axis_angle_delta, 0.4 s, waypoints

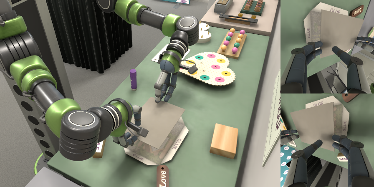R 480 -258 96, 10 50 -86, -16 -85 -51, 25, tips 0 -21 145, 12 21 147, -12 21 147. L 512 -101 96, -10 -50 -86, -16 -85 51, 25, tips 0 22 146, 12 -20 147, -12 -20 147. Base. Camera 672 -654 601, -30 70 -65, 93 36 -3

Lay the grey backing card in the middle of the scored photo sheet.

right position: 0.4 0.2 -0.2; rotation: 0.95 -0.25 0.16 0.7; gripper: 1.0; thumb: 0.0 -0.1 0.0; index: 0.0 -0.7 -0.1; middle: 0.0 -0.7 -0.1
left position: 0.3 -0.3 -0.1; rotation: -0.82 0.40 0.42 0.7; gripper: 1.0; thumb: 0.0 0.0 0.0; index: 0.0 0.6 -0.2; middle: 0.0 0.8 -0.2
base: -0.1 0.0 0.0
